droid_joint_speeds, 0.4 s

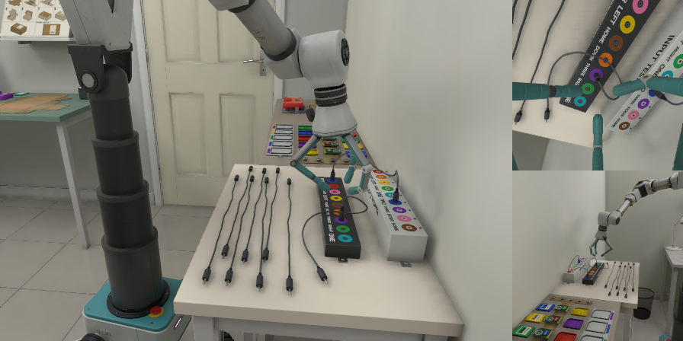R joints 86 31 -122 98 68 -52 68, 614 -114 89, 19 3 -98, 97 17 19, 47, tips 0 -30 167, 26 15 167, -26 15 167. Torso joints 513. Base. Camera 611 -817 426, -24 90 -38, 97 25 0

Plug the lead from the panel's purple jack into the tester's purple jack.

[0.11, 0.11, 0.01, -0.07, 0.47, -0.08, -1.06, 0.73, 0.000, 0.000, 0.000, 0.000, 0.000, 0.000, 0.000, 0.000, 0.000, 0.000, 0.000, 0.000, 0.000]
